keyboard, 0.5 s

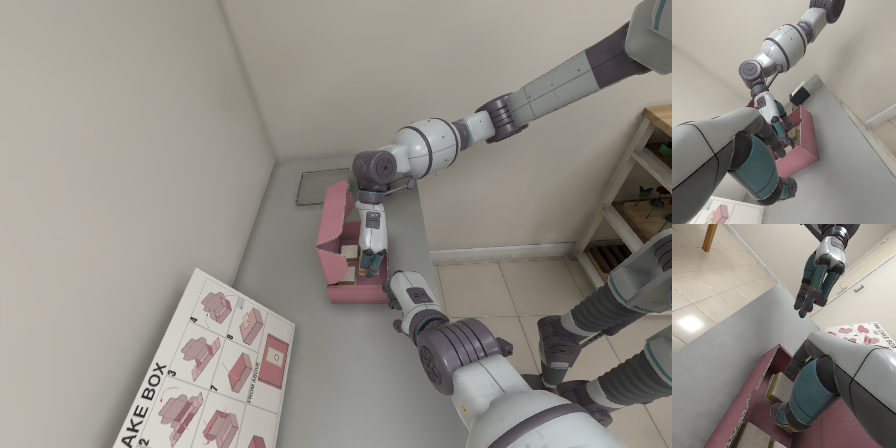R -24 672 527, -23 97 2, -9 0 -100, 26, tips 22 26 153, 22 90 155, 9 54 86. L 23 613 349, -33 91 27, 11 32 -94, 23, tips 22 -28 153, 22 -88 154, 8 -54 92. Base. Camera 1549, -12 69 71, 99 17 0

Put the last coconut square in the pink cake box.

R> a3 f42 s2 x2 thumb 0 -2 0 index 0 1 0 L> a1 f3 s8 i3 l1 z3
